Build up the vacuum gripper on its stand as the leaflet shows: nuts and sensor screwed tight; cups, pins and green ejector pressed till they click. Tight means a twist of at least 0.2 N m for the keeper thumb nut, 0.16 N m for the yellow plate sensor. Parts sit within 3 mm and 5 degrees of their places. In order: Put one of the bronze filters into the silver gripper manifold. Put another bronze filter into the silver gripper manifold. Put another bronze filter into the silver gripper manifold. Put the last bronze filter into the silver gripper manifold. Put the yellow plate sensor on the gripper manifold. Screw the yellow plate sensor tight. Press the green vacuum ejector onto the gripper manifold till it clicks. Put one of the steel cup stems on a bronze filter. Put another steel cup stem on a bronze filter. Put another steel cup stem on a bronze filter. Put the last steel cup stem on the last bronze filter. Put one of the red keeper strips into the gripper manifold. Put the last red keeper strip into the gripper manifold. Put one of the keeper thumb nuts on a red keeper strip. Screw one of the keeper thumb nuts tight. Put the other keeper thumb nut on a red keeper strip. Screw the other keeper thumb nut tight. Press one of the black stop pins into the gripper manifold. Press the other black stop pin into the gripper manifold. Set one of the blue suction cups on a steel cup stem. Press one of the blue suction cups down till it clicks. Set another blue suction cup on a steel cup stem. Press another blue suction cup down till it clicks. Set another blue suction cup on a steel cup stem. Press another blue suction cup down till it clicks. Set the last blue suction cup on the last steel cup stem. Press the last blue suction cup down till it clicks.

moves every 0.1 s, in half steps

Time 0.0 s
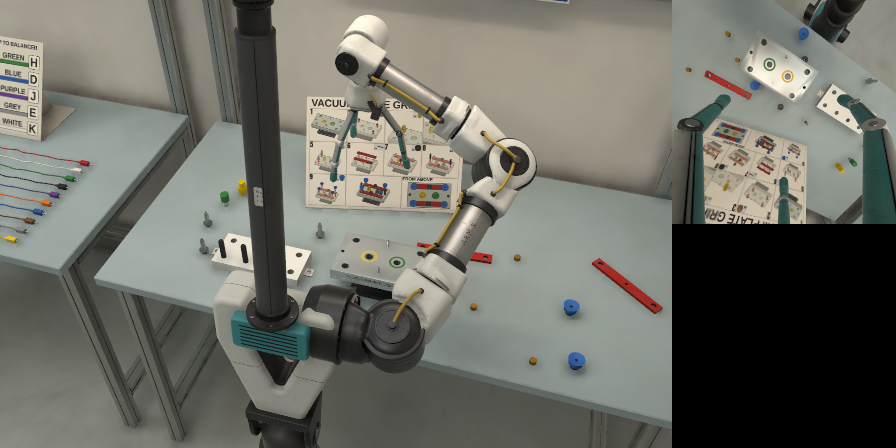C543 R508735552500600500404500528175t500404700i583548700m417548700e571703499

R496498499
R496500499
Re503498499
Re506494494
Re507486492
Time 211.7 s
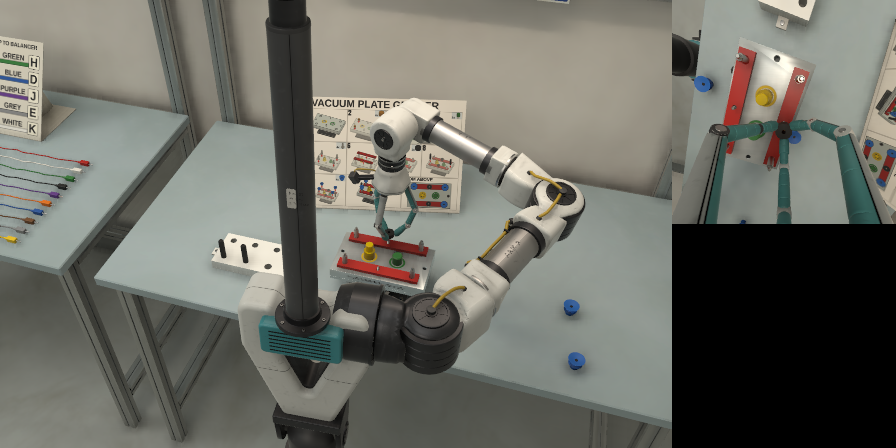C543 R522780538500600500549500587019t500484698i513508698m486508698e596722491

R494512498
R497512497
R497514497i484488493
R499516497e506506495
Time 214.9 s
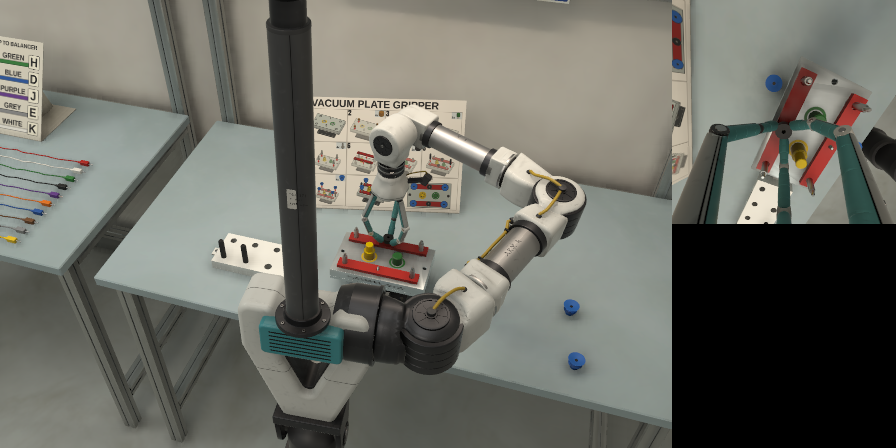C543 R522784537500600499451499413018t500484698i514507698m487508698e596720491

R497498501500656500500
R497498501500658500500
R500498500501658498500e504490495
R500498500501652498500m521481489
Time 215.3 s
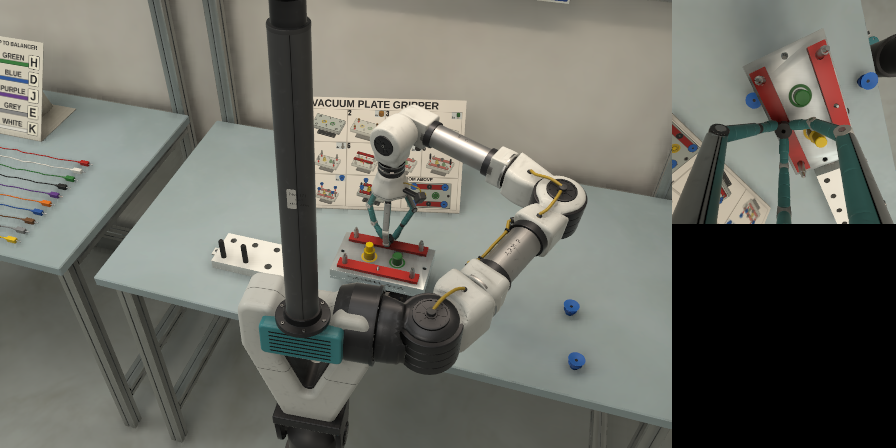C543 R522784538499600500402499478018t500483698i514507698m487508698e597720491

R500498500500632500500
R498498499500604500500
R501498498500568500500
hold
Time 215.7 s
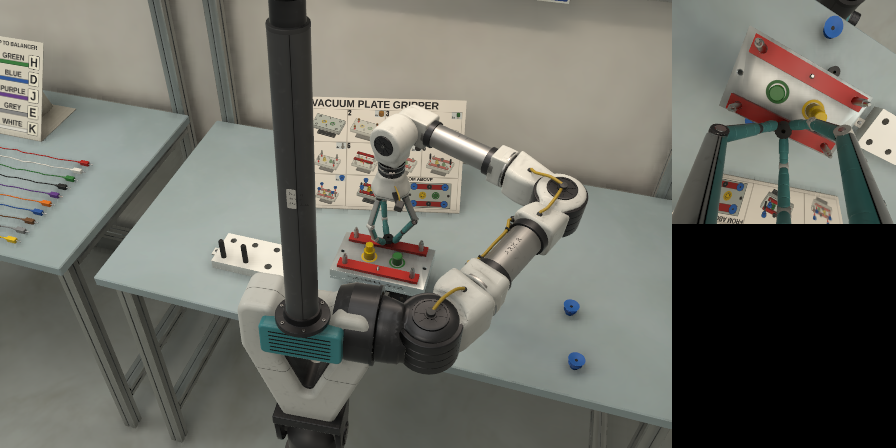C543 R522784538499600500406499535018t500483698i514507698m487507698e597718490

R499498497
hold
hold
hold
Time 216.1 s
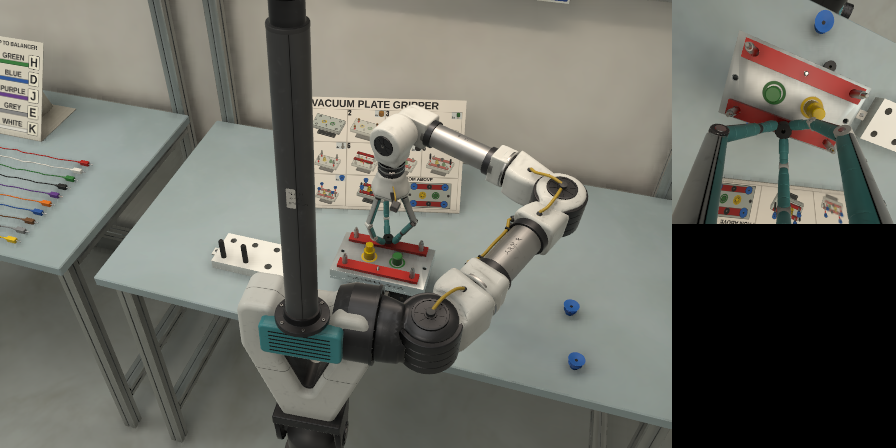C543 R522784538499600500411500545018t500483698i514507698m487507698e597718490

R498498499500502500500t500515495i482487492m516486492
R498498499500498500500t500505499i494496498m506495498
R499498497500474500500t500499500i501500500m499500500
R499498497500440500500t500499500i501501500m499501500
R498498499500400500500t500498500i501500500m499501500
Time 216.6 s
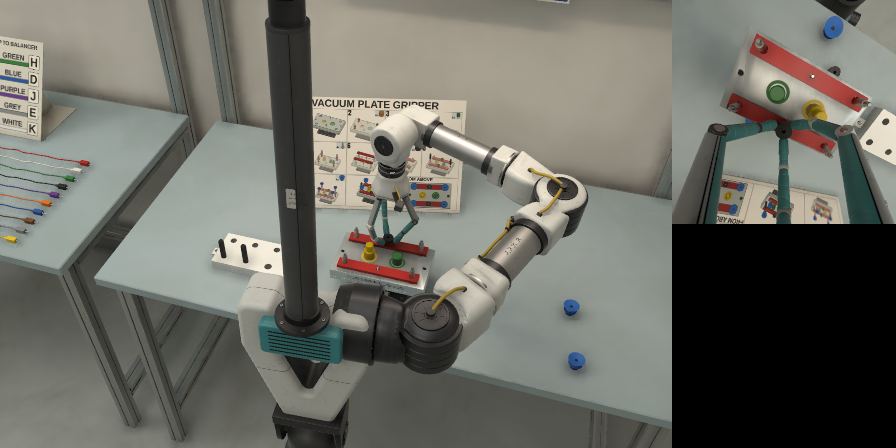C543 R522784538499600500404499529023t500481699i515510699m485508699e597718490

R498498499500372500500t500498500i502500500m499501500e503506499
R498498499502356501500t500496500i503500500m497502500
R496498499502348501500t500498500
R497498497500346500500t500499500i503501500m497502500
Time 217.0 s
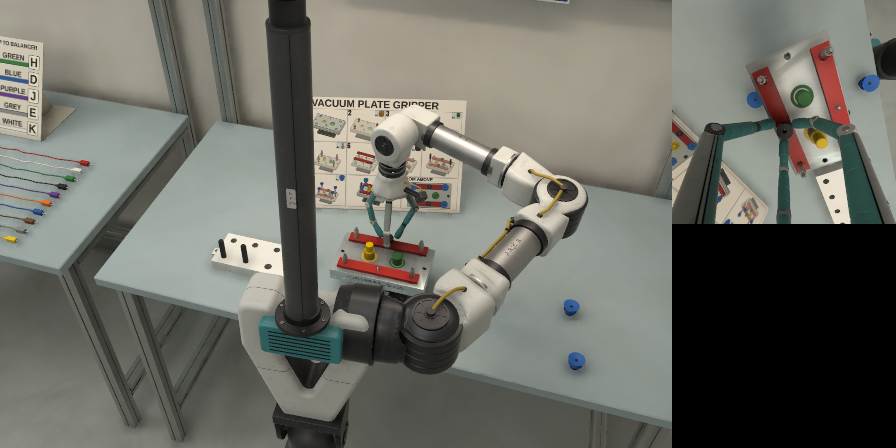C543 R522784538499600500406499466029t500478699i518510699m482510699e597719490

R497498497500344500500t500499500i502502500m498501500
R496498499500344500500t500498500i502502500m498501500e500504500
R496496499500344500500t500498501m498501501
R496496499502344501500
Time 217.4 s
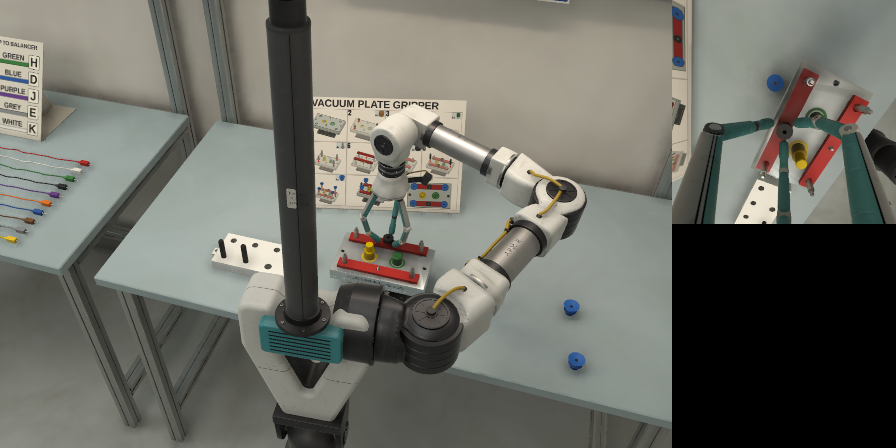C543 R522784538500600499471499404035t500476699i521512699m479512699e596720491

R496498499502344501500
R498498499500344500500
R498498499501344498500
R499498497501344498500
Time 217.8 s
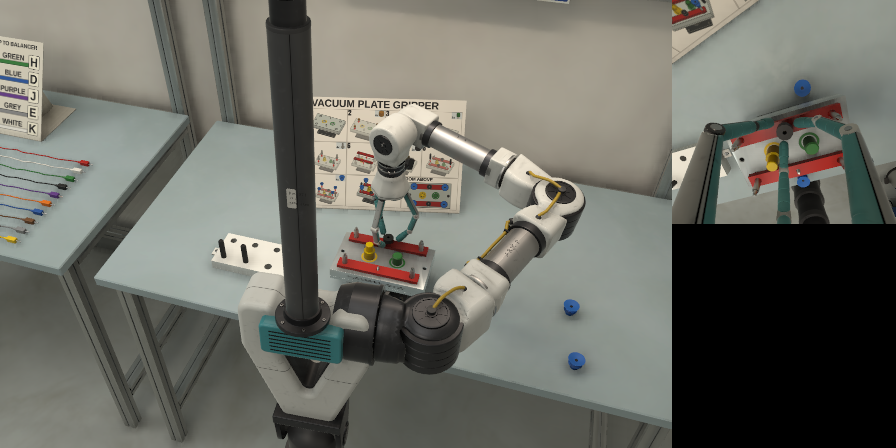C543 R522784538500600499551499414035t500476700i521512699m479512700e596721491

R497498497500344500500
R497498497500344500500e506502495
R496496499500344500500
R496496499500344500500
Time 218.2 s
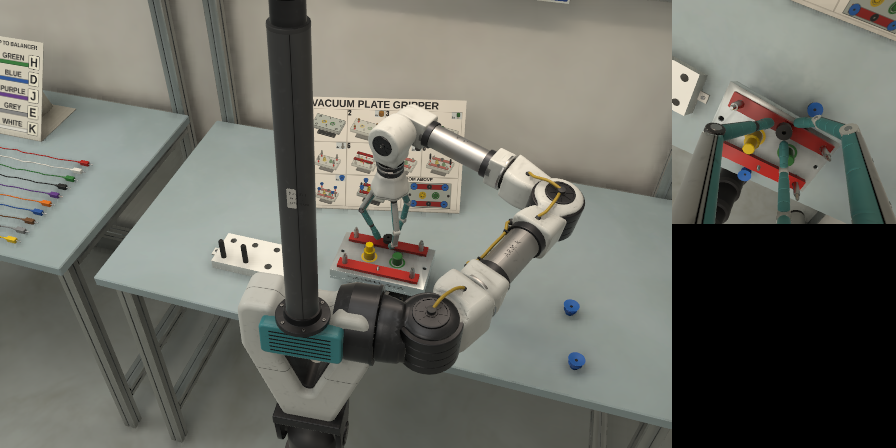C543 R522784538501600500598499480035t500476700i521512699m479512700e596722491

R499496497500344500500
R499498497500344500500
R499498497500344500500
R498498499500344500500
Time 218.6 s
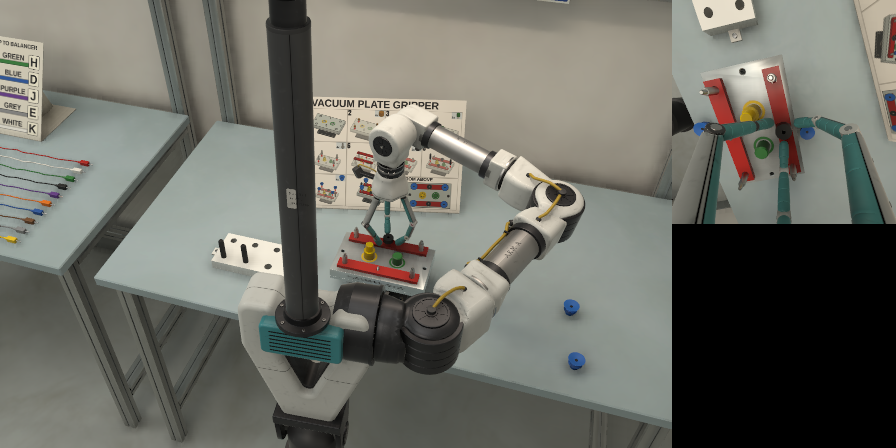C543 R522784538501600500581499559035t500476700i521512699m479512700e596723491

R498498499500344500500
R498498499500344500500e503502497
R498498499500344500500
R497496497500344500500
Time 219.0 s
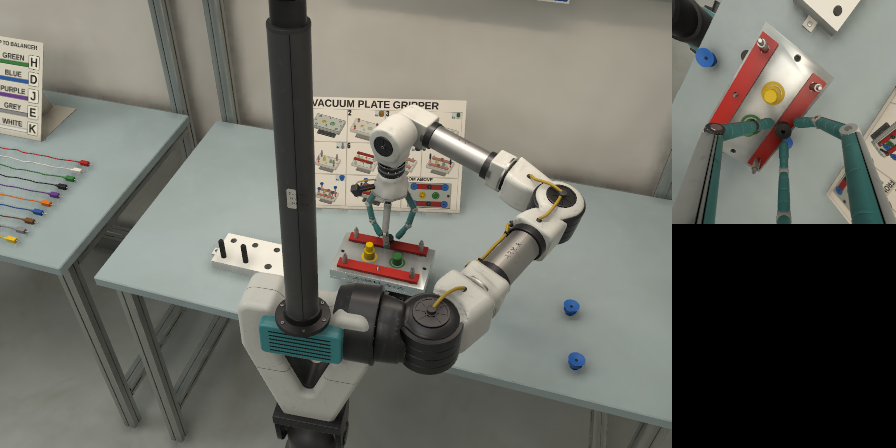C543 R522784538500600501511499599035t500476700i521512699m479512700e596724491

R496498499500346500500t500503500i498499501m503499500
R497498497500360500500t500506500i493497501m508496500
R498498499500380500500i491495500m505497500
R498498499500420500500t500506500i495497500m505497500
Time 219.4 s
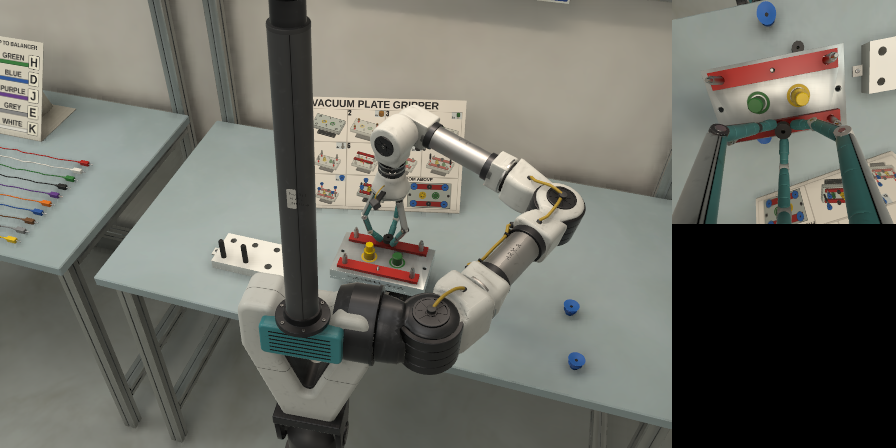C543 R522784538499600501442499581023t500481700i515509700m485509700e597725491

R498498499500462500500t500501500m505497500
R498498499501514498500
R498498499501558498500t500507498i492494497m506496497
R499498497501600498500t500516495i482489493m515491493e503492497
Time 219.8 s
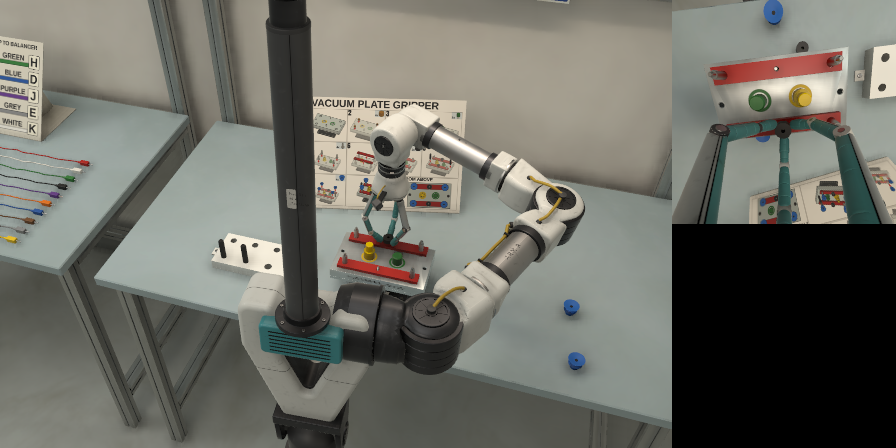C543 R522784538500600501447499585020t500482700i515508700m488508700e596725491

R499498497500628500500t500519493i477488490m518488491
R497496497500644500500t500517494i478489491
R496496499500652500500m516486492
R496496499500654500500i479488491
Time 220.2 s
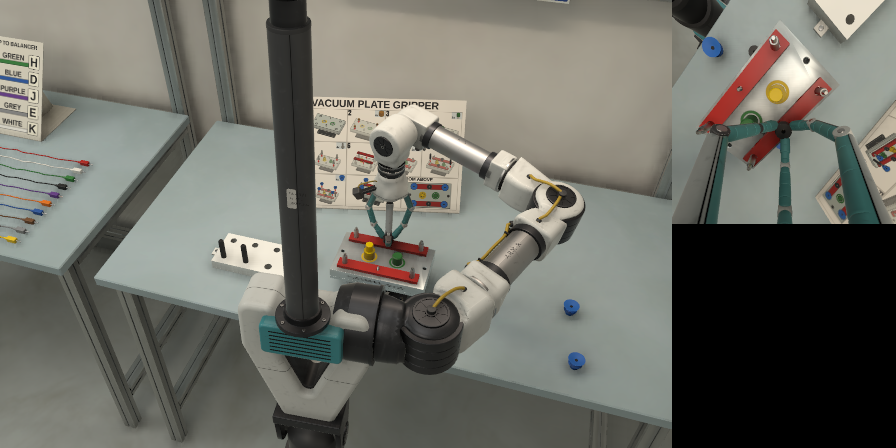C543 R522784538500600500519500598019t500483699i513508700m488509699e596724491

R496496499500656500500t500517494i478487490m517485491
R496496499500656500500t500516494i480488491m517486492e503492497
R496496499500656500500t500516495m517486492
R496496499500656500500
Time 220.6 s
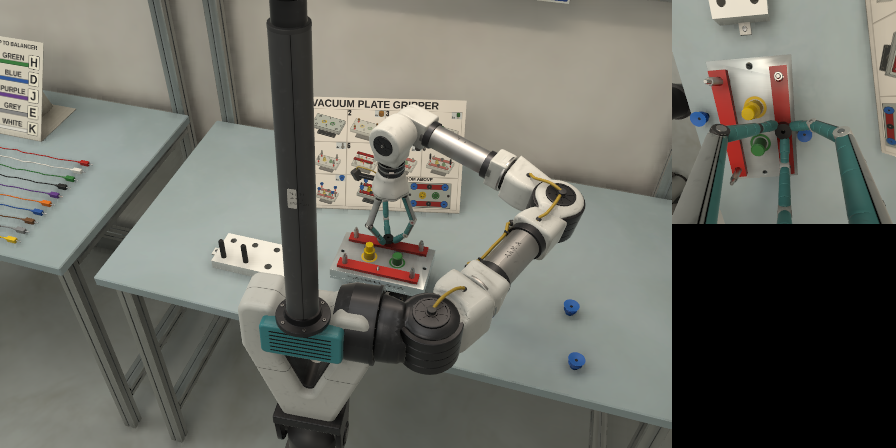C543 R522784538500600500585500552019t500483699i513509699m487509699e596723491

R496496499500656500500t500518494i478486490m520484490
R496496499502656501500t500520493i475485489m522482489
R496496499501656498500t500522492i473483487m525481487
R496496499501656498500
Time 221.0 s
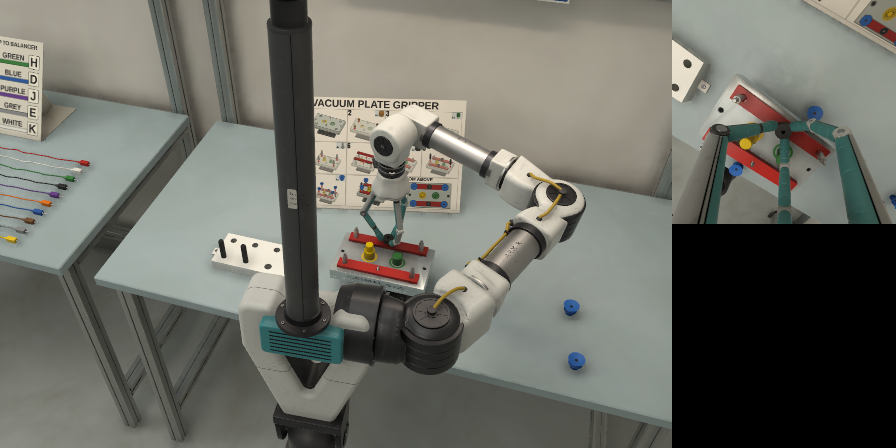C543 R522784538500600500596499472018t500483699i512509699m488508699e596723491

R496496501500656500500e501492498
R496496501502656501500m525480487
R496496501502656501500
R496496501501656498500
